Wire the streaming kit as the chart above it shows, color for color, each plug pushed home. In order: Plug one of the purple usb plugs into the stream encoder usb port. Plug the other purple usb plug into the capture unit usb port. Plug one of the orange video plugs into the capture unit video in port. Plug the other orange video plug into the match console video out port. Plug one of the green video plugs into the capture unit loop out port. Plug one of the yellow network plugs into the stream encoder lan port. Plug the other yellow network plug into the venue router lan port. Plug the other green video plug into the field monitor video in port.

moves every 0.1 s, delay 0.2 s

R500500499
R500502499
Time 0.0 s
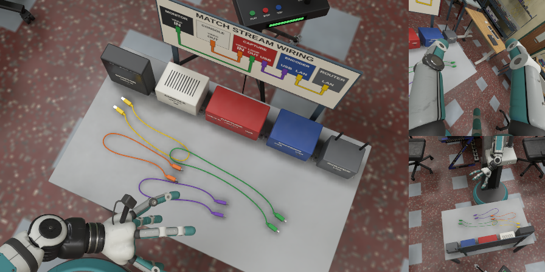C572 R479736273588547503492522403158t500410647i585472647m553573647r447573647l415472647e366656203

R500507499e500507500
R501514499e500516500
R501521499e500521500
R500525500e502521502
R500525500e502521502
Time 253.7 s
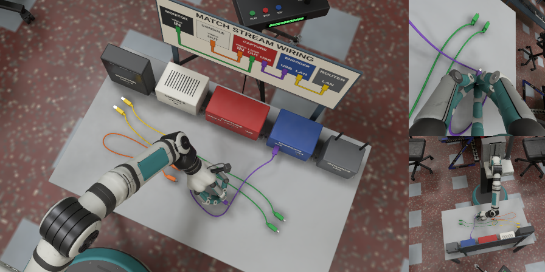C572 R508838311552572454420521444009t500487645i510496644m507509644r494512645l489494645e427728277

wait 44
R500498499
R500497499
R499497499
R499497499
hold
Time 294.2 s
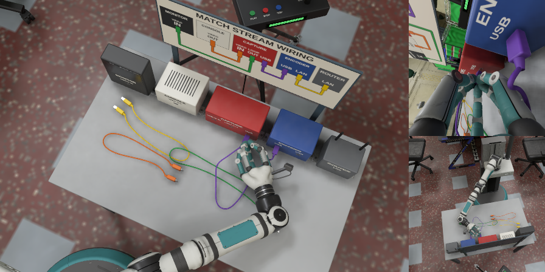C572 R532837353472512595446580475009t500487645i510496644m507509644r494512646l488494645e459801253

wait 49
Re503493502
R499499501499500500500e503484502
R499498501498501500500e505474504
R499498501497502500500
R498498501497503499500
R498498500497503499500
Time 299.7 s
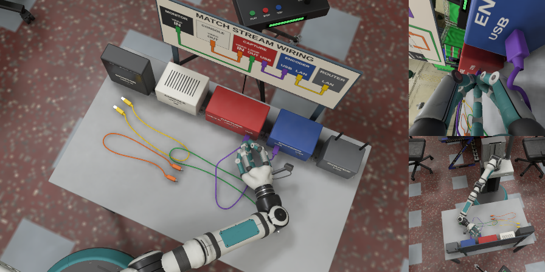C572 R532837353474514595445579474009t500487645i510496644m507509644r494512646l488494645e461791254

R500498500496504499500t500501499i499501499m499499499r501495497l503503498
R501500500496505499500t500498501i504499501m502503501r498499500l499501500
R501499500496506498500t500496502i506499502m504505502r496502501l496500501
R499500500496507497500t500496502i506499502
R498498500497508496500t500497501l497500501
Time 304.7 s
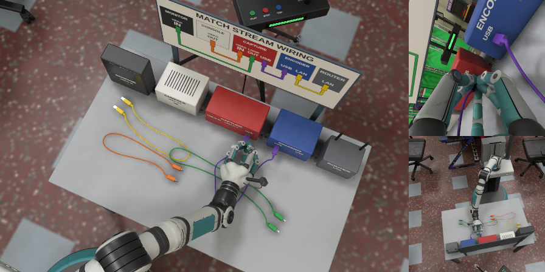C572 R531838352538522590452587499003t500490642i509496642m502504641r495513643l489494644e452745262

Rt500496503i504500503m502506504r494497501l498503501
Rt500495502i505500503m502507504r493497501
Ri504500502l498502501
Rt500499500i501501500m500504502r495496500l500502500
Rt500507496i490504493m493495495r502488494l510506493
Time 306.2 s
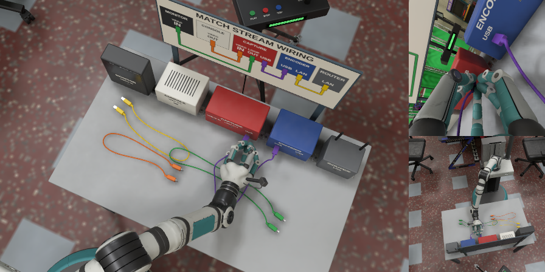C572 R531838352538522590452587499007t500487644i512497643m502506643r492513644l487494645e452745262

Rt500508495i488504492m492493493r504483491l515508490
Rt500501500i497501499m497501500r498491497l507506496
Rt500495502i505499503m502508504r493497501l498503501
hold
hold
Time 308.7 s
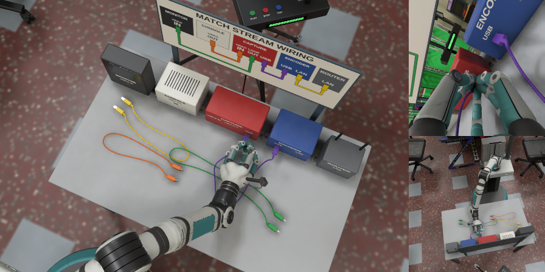C572 R531838352538522590451587499009t500487645i510497643m502508643r491513644l487493645e452745262

hold
Ri499500499m499501500r495496500l502503499
Rt500506497i492503495m494495496r500490496l509506495
hold
Rt500505498i494502497
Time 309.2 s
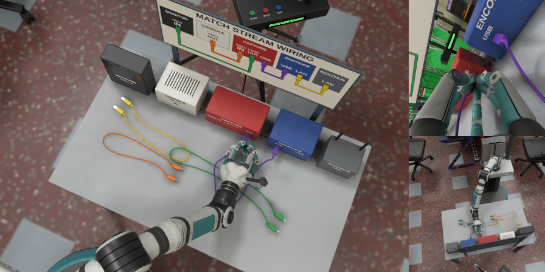C572 R531838352538522590451587499010t500487644i510497644m503509644r491513644l487493645e452745262

Rt500498501i503499501m501503501r494497501l500503499
hold
hold
Ri499500500m499501500r495496500l502503499
Rt500507496i490503494m493492494r502488494l512507493
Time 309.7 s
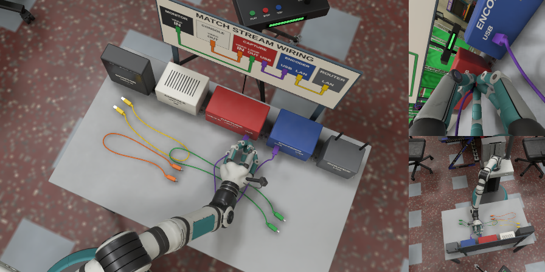C572 R531838352538522590451587499011t500486645i511496644m503510644r490514644l486493645e452745262

Rt500510494i487504492m491490492r504486492l515508491
Rt500507496i490503494m493492494r502488494l512507493
Rt500499501i501500501m500501501r496495500l502504499
Rt500497502i504499502m502504502r494497501l499503500
Rr494497501
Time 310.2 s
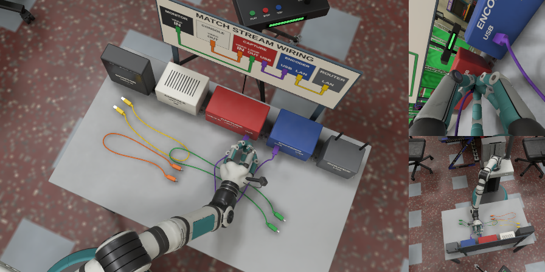C572 R531838352538522590452587499008t500488644i509497643m502507643r491514643l488493645e452745262

Rr494497501
Rt500502499i498501499m498499499r497494499l504504498
Rt500509495i488504493m492491493r503487494l514508492
Rt500515490i480506485m487484485r508480486l522510484
Rt500510494i485504490m490488490r505483490l517509488
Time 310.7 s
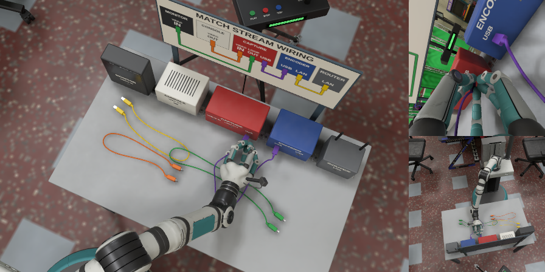C572 R531838352538522590452587499008t500488644i510497643m502508643r491513643l488493645e452745262

Rt500502498i495501497m498498498r499490496l508506494
Rt500495502i505498502m503507504r494498501l498504500
hold
Rm503506504r494497501
Rt500501500i499500500m500503502r496495500l503503499
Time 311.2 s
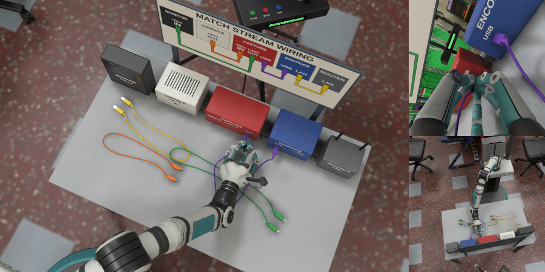C572 R531838352538522590452587499009t500486644i512497644m501507642r490514644l487493645e452745262

Rt500508496i489504494m493493495r502487494l512507493
Rt500515491i480506486m487485486r508480486l521509485
Ri481506486m488485486r508479486l521510484
Rt500506496i491503494m494495495r503485492l513508491
Rt500499501i500499500m501504503r497493499l503505498
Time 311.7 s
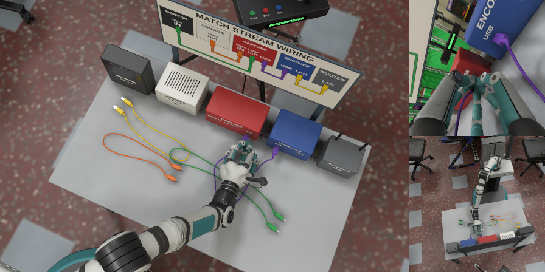C572 R531838352538522590452587499004t500490642i508498641m498503639r491513643l489493644e452745262

Rt500495503i505498503m504508506r494497502l498504501
Rt500496502
Rt500497501m503507504l499503500
Rt500500499i498500500m500503501r497495499l502504499
Rt500508495i488503493m493493493r504487493l512507492
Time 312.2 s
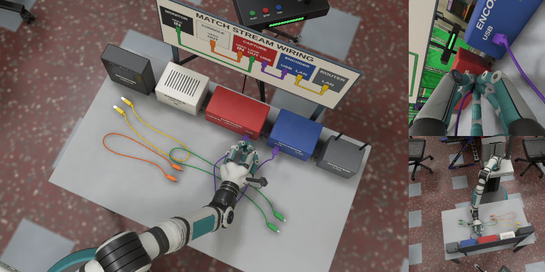C572 R531838352538522590451587499011t500486645i513497644m502509644r489514645l487493645e452745262

Rt500514491i480506486m487485486r509480486l520510485
Rt500511494i484505489m489488489r507482488l517509487
Rt500503499i495501497m497499499r501489495l508507495
Rt500496502i504498502m503507504r496496500l498504500
Rt500495502i505498502m503508505r495497501l497504501
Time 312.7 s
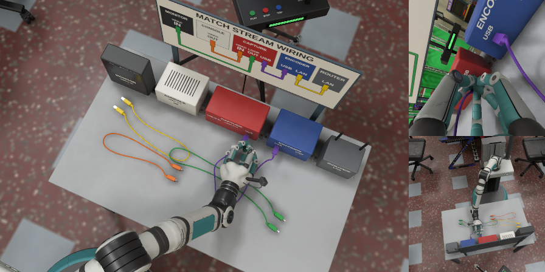C572 R531838352538522590452587499004t500490643i508499642m497503640r490514643l489493644e452745262

hold
Rt500499501i500499501m501505503r497495500l500503500
Rt500507496i490503494m494495495r503487494l511506493
Rt500514492i481506487m488486487r509480487l519509486
Rt500514492i481506486m487486487r509479486l520510485
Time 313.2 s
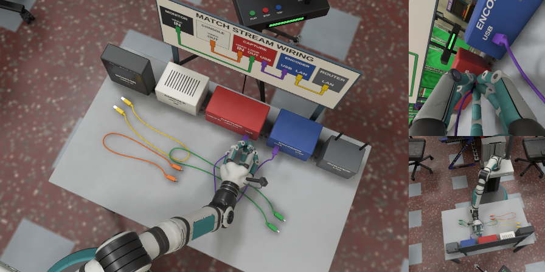C572 R531838352538522590451587499007t500488643i509498642m499506642r490513644l488493644e452745262

Rt500507496i490503493m493495495r505485491l513508491
Rt500499500i499499499m499503501r499492497l504506497
Rt500495502i505497503m503508505r496497501l498504501
hold
hold
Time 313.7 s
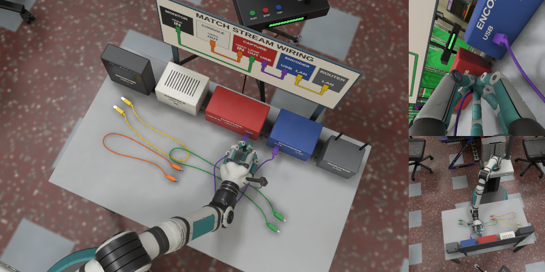C572 R531838352538522590452587499007t500488643i510498643m498504641r490514644l488493644e452745262

Rt500501500i498500499m499503501r498494498l502504498
Rt500509496i488504493m492493493r504485492l512507492
Rt500515491i480507486m487485486r510479485l520510485
Rt500512493i484505489m489489489r508481488l518509487
Rt500503498i494501496m496499498r502488494l509507494
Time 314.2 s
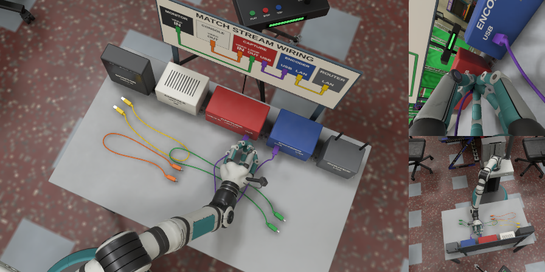C572 R531838352538522590452587499005t500490643i508498642m498503641r490514644l489493644e452745262

Rt500497502i503498502m502507504r497496500l500504500
Rt500496502i505498503m503508505r496497501l498503501
Ri504498502m503508504
Rl499503500
R500498502t500505497i492502495m495497496r503488495l508506494
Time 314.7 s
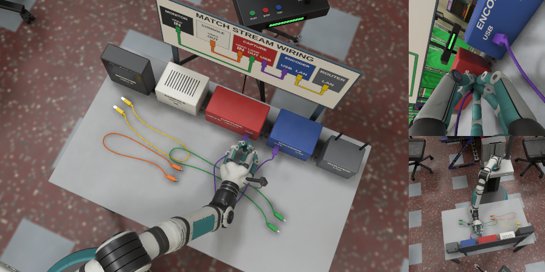C572 R531838352538522590451587499010t500486645i512497644m499507643r489515645l487493645e452745262

Rt500512493i482505488m489488489r508481488l517509488
Rt500514491i481506486m487486487r510479485l520510485
Rt500505497i492502495m495497496r504487493l511507493
Rt500498501i501499501m500505503r498494499l502505499
Rt500495503i505498503m503508505r496497501l498504501
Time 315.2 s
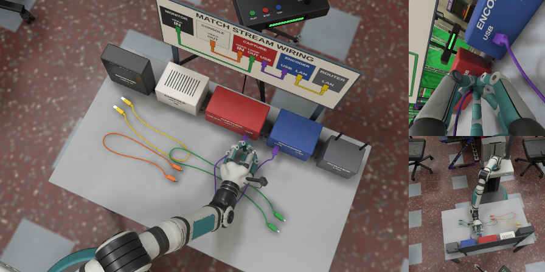C572 R532838352538522590452587499004t500490642i508499641m497503640r490513644l489493644e452745262

Rt500496502
Rm502507503
Rt500503498i495501497m497500498r501491496l506505496
Rt500511493i485504490m491490491r507483489l515508489
Rt500515490i480506485m487485486r511478484l521510484
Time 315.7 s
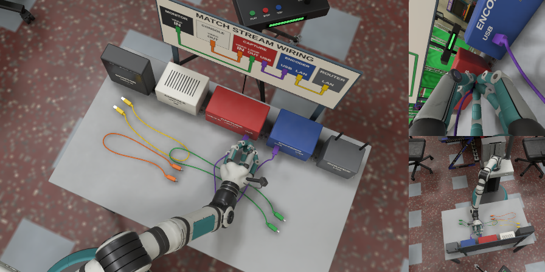C572 R532838352538522590452587499009t500487644i510497643m500507643r489514645l488493645e452745262

Rt500511494i485504490m490490491r508481488l517510488
Rt500503498i495501497m496499498r503488494l508507494
Rt500496502i504498503m502507504r498496500l499504500
Rt500495502i505498503m503508504r497497501l498504501
hold
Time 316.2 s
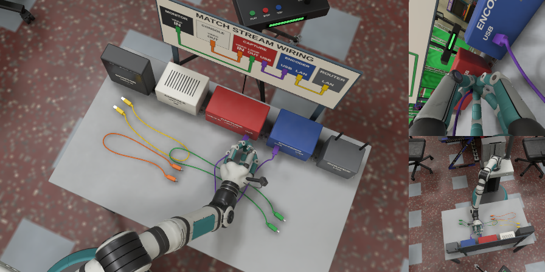C572 R532838352538522590452587499006t500488643i509498642m497503640r490514644l488493644e452745262

Rt500499501
Rt500505497i493502496m496498497r503489494l508506495
Rt500513493i484505489m490489490r509481487l517509488
Rt500515491i480506486m487485487r512478484l521510485
Rt500509495i487504492m491492493r508482489l515509489
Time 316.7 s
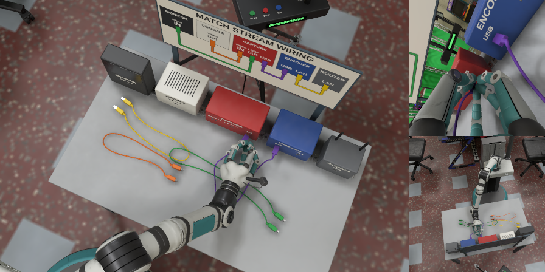C572 R532838352538522590452588499007t500488643i509498642m498505641r490514644l489493644e452745262

Rt500502499i497500498m497500499r502490495l506507495
Rt500495502i506497503m503507504r497498501l497504501
hold
Ri504498502r497497500
hold
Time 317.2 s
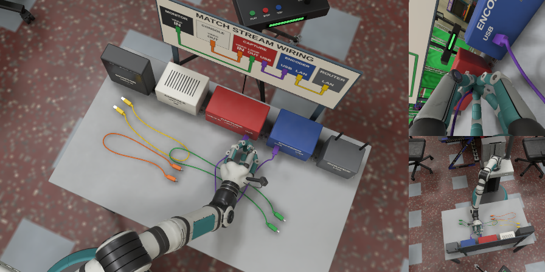C572 R532838352538522590452587499010t500486644i511497643m499508643r489514645l487492645e452745262

Rt500506497i492503495m495494495r504488493l509507494
Rt500513493i482506488m489486488r510481486l518510487
Rt500515491i480506486m487484486r512478483l521511484
Rt500508495i489503493m493492493r508483489l514509490
Rt500502499i496500499m499498498r505490495l507507496
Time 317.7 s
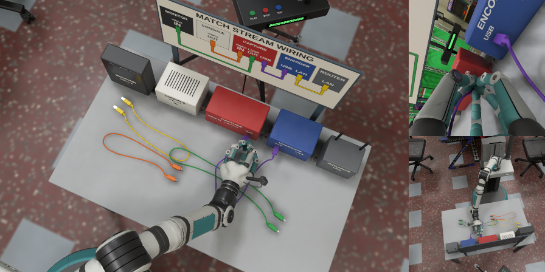C572 R532838353538522590452587499006t500490642i507499641m497505641r488513644l489492643e452746262

Rt500508495i488502492m496491492r512483488l516511489
Rt500511493i485503489m495488489r514480485l519511486
Rm495488489r514480485
Ri485503489r514480485
Rm496489490
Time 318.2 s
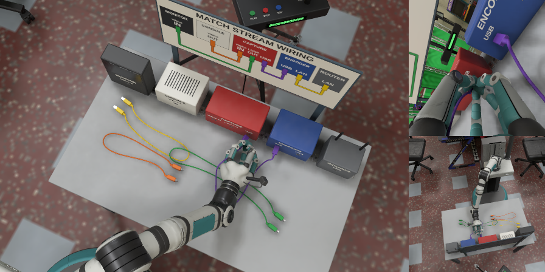C572 R532838353538522590452587499005t500491642i507500641m497505641r489512644l490492644e452746262

Rr514481485
Rm496489490
Rt500510494m497489491r514481486
hold
hold
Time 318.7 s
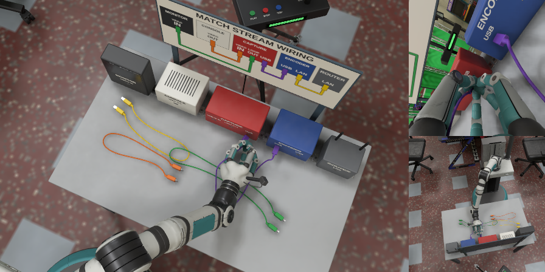C572 R532838353538522590452587499004t500491642i507500641m498505640r491512644l490492644e452746262

Rr514480485
Ri484503489
Ri485503489
Rt500505497i492501495m499495496r509486491l511509492
Rt500499500i500498500m504502501r503494497l502506498
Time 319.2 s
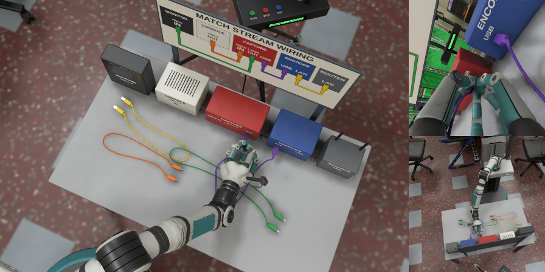C572 R532838353538522590452587499003t500491642i508499641m499505640r491512644l490492644e452746262

Rt500495502i506497503m506506504r499498500l496505501
hold
hold
Rt500503498i495501497m498497498r503491495l506506496
Rt500511494i485504490m492488491r509483488l516509489
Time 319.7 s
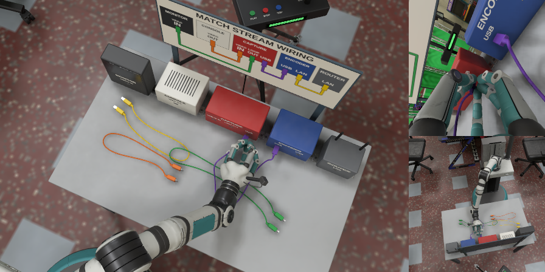C572 R532838353538522590452587499012t500486644i513497644m504510644r491515646l485493645e452746262

Rt500515491i479506485m488483486r513478483l522511484
Rt500510494i485505490m491488490r510480486l517510488
Rt500503499i494502497m498497499r503488494l508507495
Rt500496502i503499502m503505503r498496499l499504500
Rt500495502i505499502m504506504r496497500l497503501
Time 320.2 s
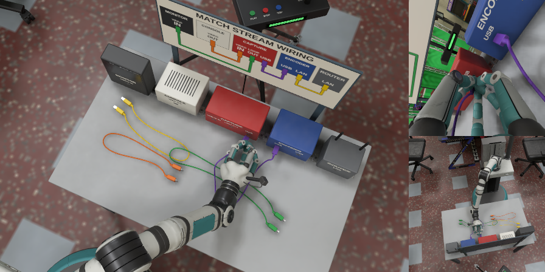C572 R532838353538522590452587499003t500490642i509498642m500504640r494514644l489493644e452746262

Ri504499502l497504501
Rt500498501l499504500
Rt500505498i492502496m496495497r504489494l508506495
Rt500512493i483505489m490487490r510481487l518509488
Rt500515491i479506485m488484486r513478483l522511484
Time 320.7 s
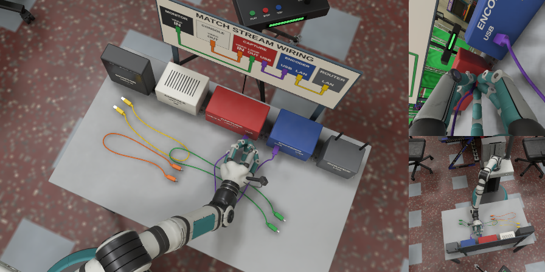C572 R532838353538522590452587499011t500487644i513497644m504509644r491515645l486493645e452746262

Rt500507496i489504493m494493494r508484490l513508491
Rt500500501i499500500m501501501r501492497l503506498
Rt500495503i505498503m504506504r496497501l497504501
Rl497504501
Rt500497501m504504502r497496499
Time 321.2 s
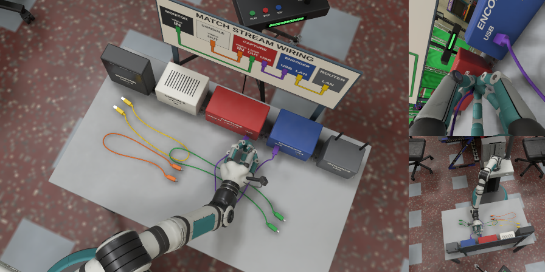C572 R532838353538522590452587499007t500488644i511497643m501506642r492514645l488493645e452746262

Rt500501499i498501499m500499500r500493497l503505498
Rt500509495i488504493m493491493r507485490l513508491
Rt500515491i479506486m488484486r513478483l522511484
Rt500511493i484505489m491487489r511480486l518510487
Rt500503498i494502496m499497497r503488493l508507494
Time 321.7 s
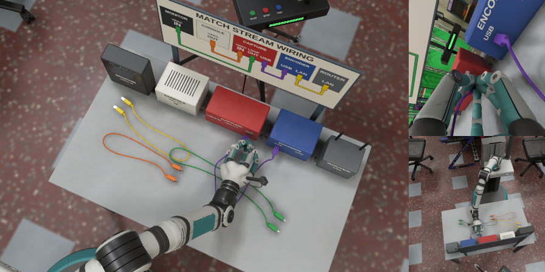C572 R532838353538522590452587499004t500490643i509498642m500505641r493513644l489493644e452746262

Rt500496502i503499502m504504503r497496499l499505500
Rt500495502i505498502m505506504r496497500l497504501
hold
Rm503503502
Rt500505497i492502496m497494496r504489494l509507494
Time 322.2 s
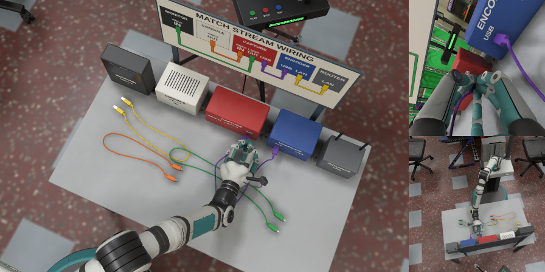C572 R532838353538522590452587499012t500486644i513497644m503510644r490515645l486493645e452746262

Rt500512493i483505489m491486489r510481487l518510488
Rt500515491i480506486m489483486r513478484l522511484
Rt500507497i490504494m495492495r506485491l512508492
Rt500499500i499500500m502501501r499493497l502506498
Rt500495502i505498503m505506504r496497500l497504501
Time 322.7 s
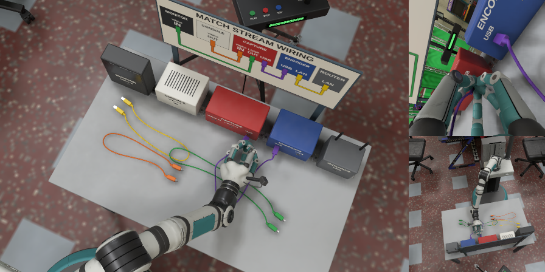C572 R532838353538522590452587499003t500490642i509498642m500505640r493513644l489493644e452746262

Rt500496502r496497500l497504501
Ri503499501
Rt500504499i495502497m498497499r502491496l506506496
Rt500511494i485505490m492488491r509483489l516509489
Rt500515491i479507486m489483486r513478484l522511484
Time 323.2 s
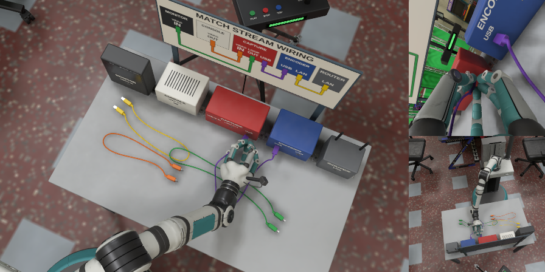C572 R532838353538522590452587499012t500486645i512496644m504510644r490514645l486493645e452746262

Rm492486488
Rr511479485
Rt500509494i486504490m495491492r509482487l516510488
Rt500503498i494501496m499497498r504488494l508507495
Rt500496501i503499501m504504503r498496499l499505500
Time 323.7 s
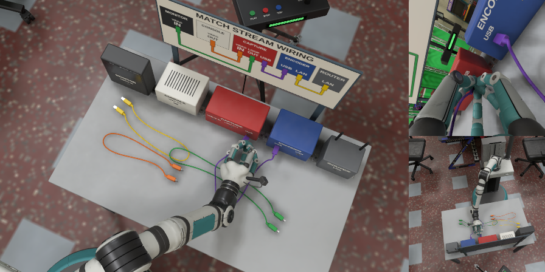C572 R532838353538522590452587499003t500491643i508498642m500505640r493513644l489493643e452746262

Rt500495502i505498502m505506504r496497500l497504501
Ri504499502
hold
Rt500506497i492503495m496494496r504488493l509507494
Rt500513493i482505488m490486489r511481487l519510487
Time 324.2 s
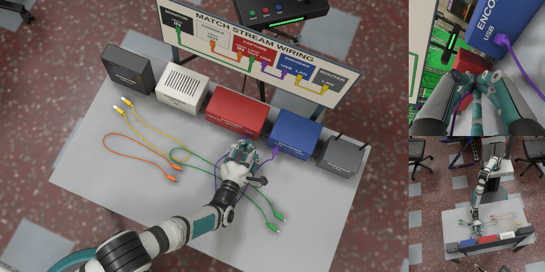C572 R532838353538522590452587499013t500486644i513497644m505510644r490515646l486493645e452746262

Rt500515491i480506486m489483486r513478484l522511484
Rt500509495i487504492m493490492r509482488l515509489
Rt500501499i496501498m499498499r502490495l506507496
Rt500495502i505498503m504506504r496497500l497504501
Rr496497500l497504501
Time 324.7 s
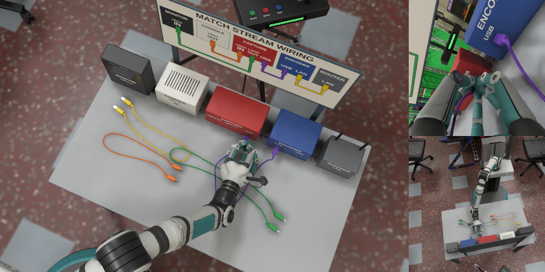C572 R532838353538522590452587499005t500490643i509498642m500505641r493513644l489493644e452746262

Rm504504503r496496500
Rt500502500i497501499m500499500r500492497l504506498
Rt500509495i487504492m493490493r507484490l514508491
Rt500515491i479507485m488483486r512478483l522511484
Rt500510493i485505489m492488489r509481486l518510487
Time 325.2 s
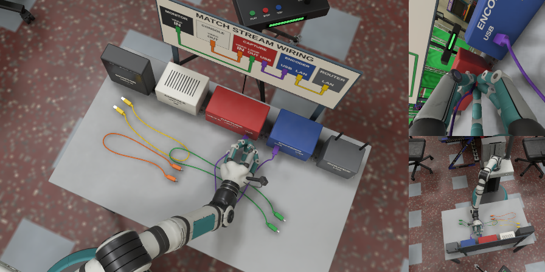C572 R532838353538522590452587499008t500489644i510497643m503508643r491514645l487493645e452746262

Rt500502499i495501497m499498499r502489495l507507495
Rt500495502i504498502m504505504r496497500l498504500
Ri505498503m505506505l497504501
Rt500497502r496496500
Rt500501500i497501499m500500499r500493497l504506498
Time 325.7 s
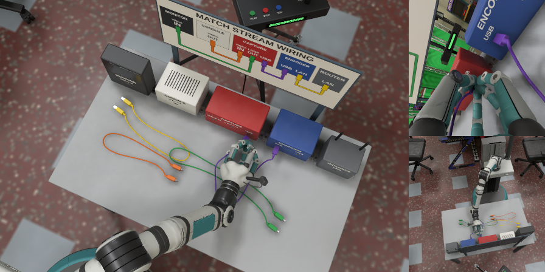C572 R532838353538522590452587499009t500487644i512497644m502508643r491514645l486492645e452746262

Rt500509495i487504491m493490491r507484490l514509490
Rt500515491i479507485m489483485r513478483l522511484
Ri482506487m491486488r513478484
Rm495490492r511479485
Rr511480486
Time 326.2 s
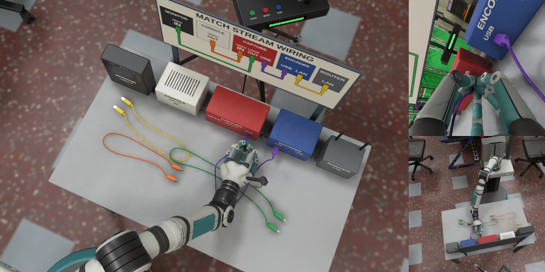C572 R532838353538522590452587499002t500491642i509499641m499504639r492513644l489493644e452746262

Rr512480486l519511486
Rt500506496i489503493m498494496r508484490l513509491
Rt500499500i497500499m503501502r503491496l505506497
Rt500495503i504498503m506507505r498497500l497504501
Rt500496502i504498502
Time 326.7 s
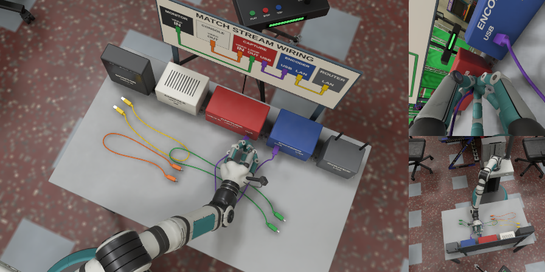C572 R532838353538522590452587499003t500490643i509498642m500504640r493513645l489493644e452746262

hold
Rt500502499i497501498m500499500r501492497l504506497
Rt500509495i486504492m493490493r508484490l514509491
Rt500515491i479507485m488483486r513478483l522511484
Rm489485487
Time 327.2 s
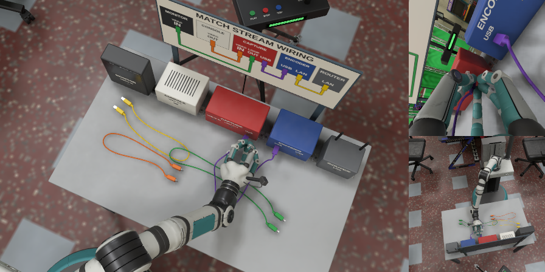C572 R532838353538522590452587499008t500489643i511497643m504508643r492514645l487493645e452746262

Rt500505497i491503494m496495496r505485491l511508492
Rt500498501i500500499m501502502r499493498l502505499
Rt500495502i505498502m504506504r496497500l497504501
Ri504499502r496497500
Rt500497501
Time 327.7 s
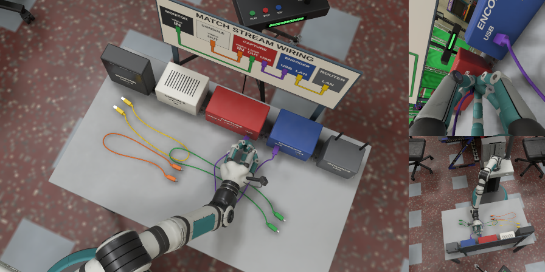C572 R532838353538522590452587499006t500488644i512497643m501506642r493514645l487493645e452746262

Rt500504498i493502496m497497497r502490494l507506495
Rt500511493i483505489m491488490r509482487l517509488
Rt500515491i479506485m488484486r512477483l522511484
Rt500509495i486505491m492490492r508482488l516509489
Rt500501499i496501498m499499500r502489495l506506496
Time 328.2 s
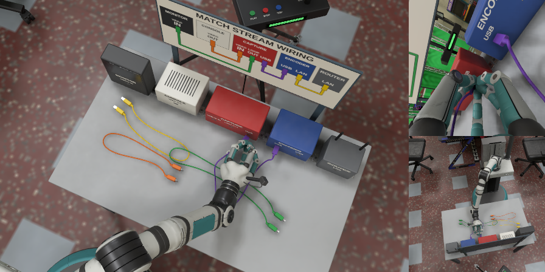C572 R532838353538522590452587499003t500491642i509498642m500504640r493513644l489493644e452746262

Rt500495503i505498503m504506505r496497501l497504501
Rr496497500
hold
R498498497t500501499i498500499m500501500r499493497l503505498
R497498495t500510494i485505491m491489491r508482489l516509490
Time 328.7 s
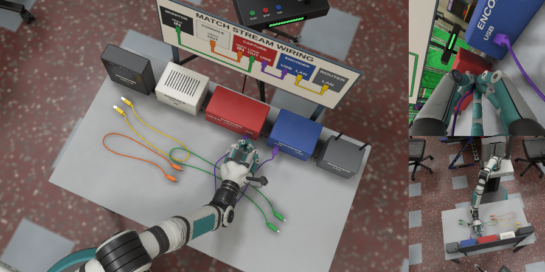C572 R532838353538522590452587499011t500486645i513496644m503509644r490515646l485493645e452746262

R497497495t500518487i474508480m485480480r515474478l527512479
R498497496t500517489i476508481m486481482r515474478l526513479
Rt500509494i486504489m493491491r508481486l517510487
Rt500502498i494501496m497498498r503488493l508508494
Rt500496502i503498502m502505504r497495499l499505500
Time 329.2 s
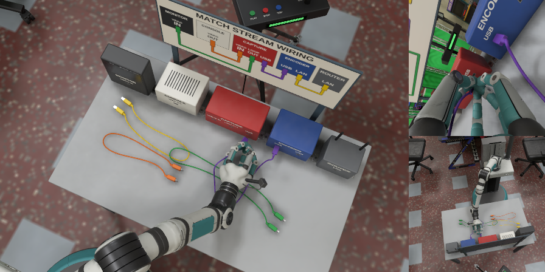C572 R531837351538522590452588499002t500491642i508499642m499504640r493513644l489493644e452744261

Rm503505503r499495499l500505499
R499499499t500507496i489503493m497494495r507484490l513509491
Rt500517489i476507481m490483483r515474479l525513479
Rt500518488i475507479m489482482r517473476l527514477
Ri477506481m490484484r516474478
